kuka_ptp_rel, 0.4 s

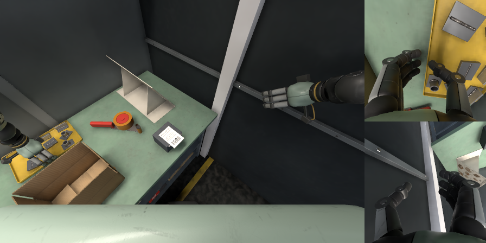R joints 2 83 8 125 -61 -8 13, 531 -360 333, 61 25 -75, -34 94 4, 59, tips 0 -40 145, 23 37 146, 0 37 146, -23 38 146. L joints 80 71 -121 58 -57 20 -49, 393 673 45, -6 -5 -100, 65 76 -8, 14, tips 0 16 143, 23 -17 146, 0 -16 146, -23 -18 146. Torso joints 831. Base. Head 0 55. Camera 125 1 747, 57 0 -82, 0 -100 0

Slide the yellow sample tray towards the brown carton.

R: PTP_REL {A1 -0.07, A2 -0.04, A3 0.18, A4 0.08, A5 -0.11, A6 -0.02, A7 0.06}
R: GRIP(58.9)
L: PTP_REL {A1 -3.42, A2 -2.01, A3 -0.01, A4 -2.53, A5 3.04, A6 1.60, A7 0.95}
L: GRIP(20.8)
L: SET_thumb({thumb_x 0.0, thumb_y 5.4, thumb_z 1.6})
L: SET_index({index_x 0.0, index_y -2.2, index_z 1.2})
L: SET_middle({middle_x 0.0, middle_y -3.2, middle_z 1.5})
L: SET_ring({ring_x 0.0, ring_y -1.7, ring_z 0.6})
